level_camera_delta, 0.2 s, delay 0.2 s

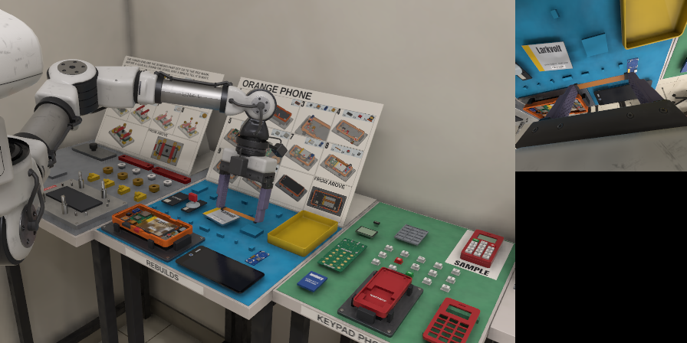R -21 476 926, -15 96 -22, 80 -1 -59, 94. Base. Camera 550, 1 39 92, 100 -3 0

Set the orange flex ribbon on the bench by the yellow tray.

R519551500501500499491
